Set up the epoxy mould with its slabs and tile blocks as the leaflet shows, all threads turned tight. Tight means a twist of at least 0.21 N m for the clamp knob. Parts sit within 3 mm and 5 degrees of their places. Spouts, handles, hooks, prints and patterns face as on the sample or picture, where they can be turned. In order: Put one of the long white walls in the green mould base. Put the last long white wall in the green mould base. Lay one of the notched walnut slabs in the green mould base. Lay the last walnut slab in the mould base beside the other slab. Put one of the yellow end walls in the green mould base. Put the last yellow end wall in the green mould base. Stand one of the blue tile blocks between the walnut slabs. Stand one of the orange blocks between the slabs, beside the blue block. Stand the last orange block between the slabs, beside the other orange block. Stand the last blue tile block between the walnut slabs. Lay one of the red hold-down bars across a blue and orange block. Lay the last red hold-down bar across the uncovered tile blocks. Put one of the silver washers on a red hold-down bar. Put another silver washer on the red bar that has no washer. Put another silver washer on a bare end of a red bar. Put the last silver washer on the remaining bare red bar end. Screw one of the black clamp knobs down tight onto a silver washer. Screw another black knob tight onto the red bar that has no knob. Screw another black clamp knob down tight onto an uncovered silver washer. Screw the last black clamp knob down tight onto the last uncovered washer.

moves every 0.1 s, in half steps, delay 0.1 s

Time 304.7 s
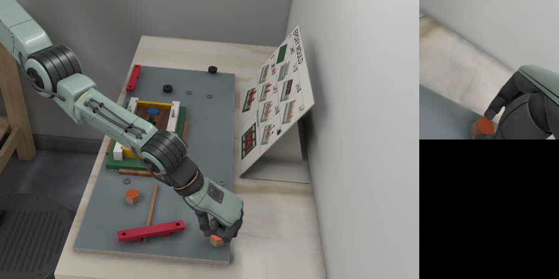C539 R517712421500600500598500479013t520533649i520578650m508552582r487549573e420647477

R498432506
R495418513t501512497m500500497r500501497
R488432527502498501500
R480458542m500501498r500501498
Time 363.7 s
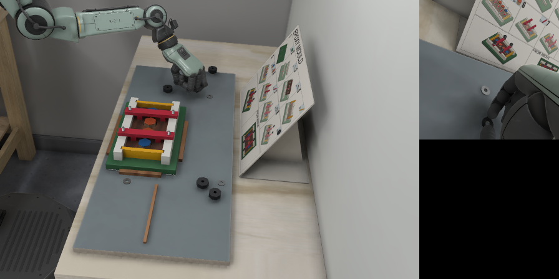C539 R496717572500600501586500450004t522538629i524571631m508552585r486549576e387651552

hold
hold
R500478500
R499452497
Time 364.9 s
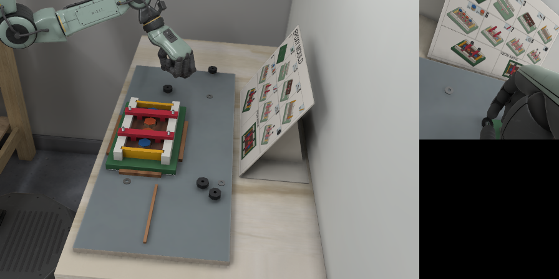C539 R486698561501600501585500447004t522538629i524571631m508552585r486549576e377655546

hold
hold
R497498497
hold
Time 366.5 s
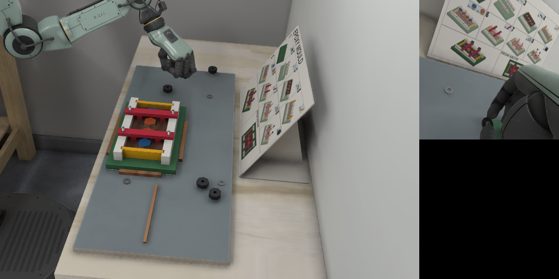C539 R486698561500600500585500447004t522538629i524571631m508552585r486549576e379664547

hold
hold
R470500467500502500500
R440502432498506499500
R428502419500506500500
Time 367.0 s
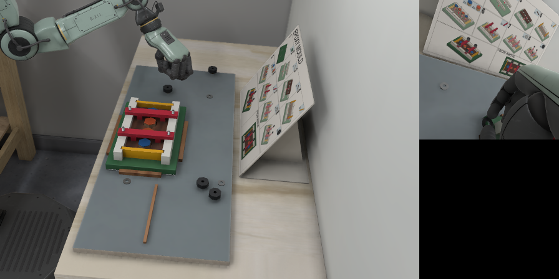C539 R480698554501600500584500445004t522538629i524571631m508552585r486549576e372665544

R429500417500506500500
R430500418499506502500
R433502421499506502500
R435502424499506502500
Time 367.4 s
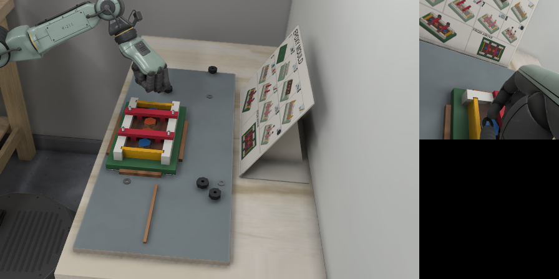C539 R464698536500600501581500442004t522538629i524571631m508552585r486549576e356668538

R438502427497506501500
R455510449498506499500
R475518471
R492516488
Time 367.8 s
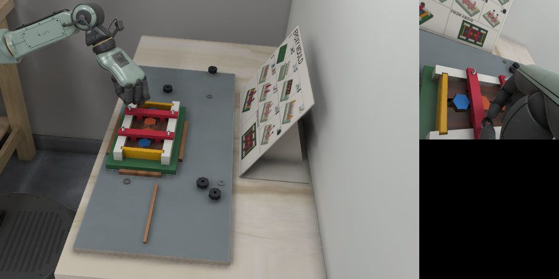C539 R454700524501600501579500439004t522538629i524571631m508552585r486549576e345668537

R498508495
R501502498
R500500500
hold
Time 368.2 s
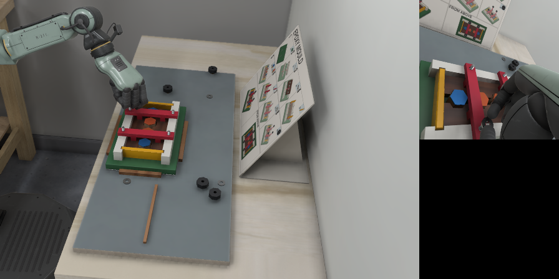C539 R454701523500600500579500439004t522538629i524571631m508552585r486549576e344668537

hold
hold
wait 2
R501500503
hold
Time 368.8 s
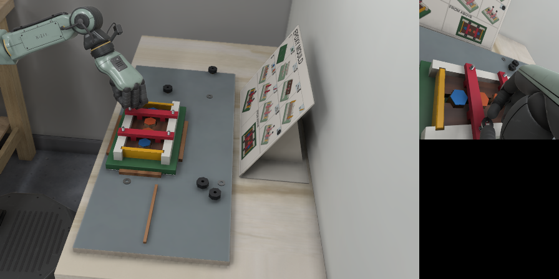C539 R454701523501600500579500439004t522538629i524571631m508552585r486549576e344668537

hold
hold
R499504497
R497510497
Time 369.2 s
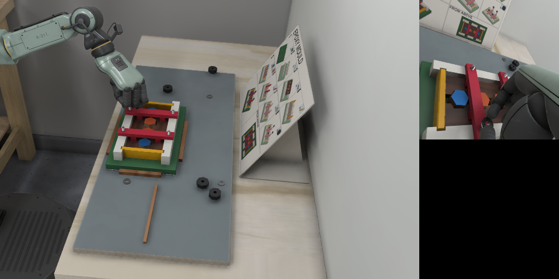C539 R454702523501600500579499439004t522538629i524571631m508552585r486549576e345668537

R496514499
R498512499
R500506500
hold
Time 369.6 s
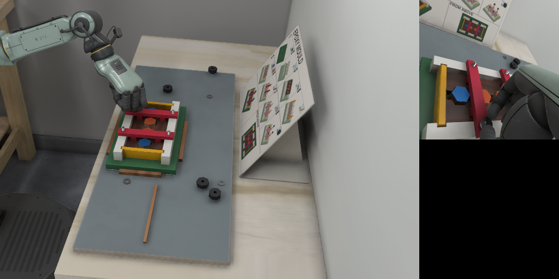C539 R454704523500600500579500438004t522538629i524570631m508552585r486549576e344668537

hold
R500504500
R501508498
Rt500501500i500499500
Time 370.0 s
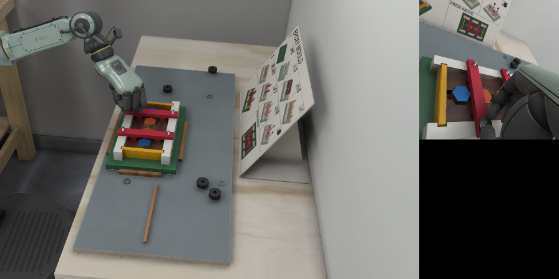C539 R454705523501600500579500439004t522538629i524570631m508552585r486549576e343668537

Rt500499500i500501500
hold
Rt500498500i500502500
Rt500496500i499506500m500500502r500500502
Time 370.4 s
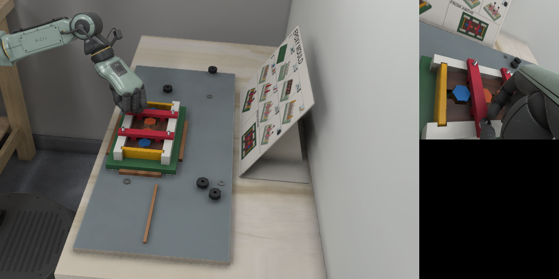C539 R454705523501600500579500439006t522537629i524571631m508552585r486549576e343668537

Rt500493501i499509500m500500503r500499503
Rt500494500i499508500
Rt500497500m500500503r500499502
Rr500500501
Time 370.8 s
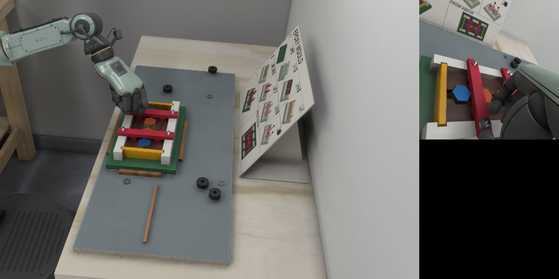C539 R454705523501600500579500439016t522531629i523580631m508552588r486548579e343668537

hold
R500496500
R500478500
R500460494500498500500
R503466465500488500500
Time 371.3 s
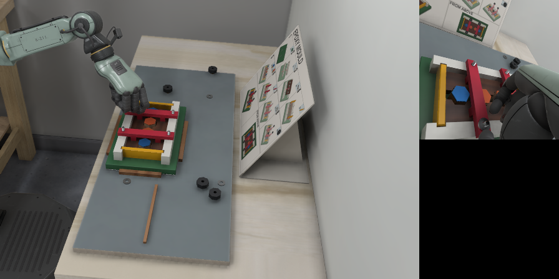C539 R454702523501600500579499439016t522531629i523581631m508552589r486548579e344668537

R506484432500478500500
R508494416500474500500t500501500
R507498413500472500500
R507500413500472500500
